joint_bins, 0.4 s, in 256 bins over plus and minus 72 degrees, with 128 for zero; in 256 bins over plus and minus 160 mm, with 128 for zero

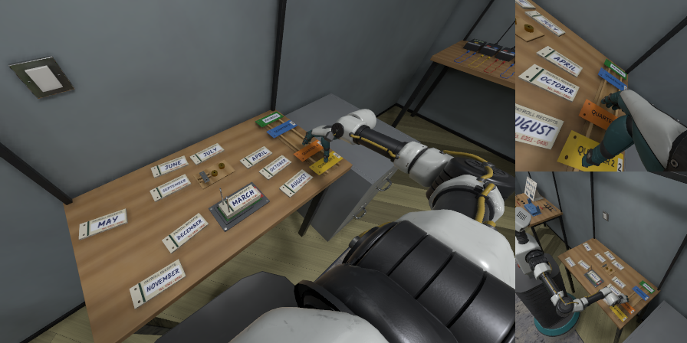R joints -9 73 87 78 -42 -4, 438 -578 78, -1 4 -100, 100 0 -1, 96, tips 15 -12 123, 21 106 124, 4 106 126, -12 107 122, -28 104 102. Torso joints 360. Base. Head -34 49. Camera 89 -44 658, 51 -37 -77, -56 -83 2

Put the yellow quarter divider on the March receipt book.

126 130 128 131 130 128 255 128 128 128 128 128 128 128 128 128 128 128 128 128 128 128 128 127 128 128 128 128
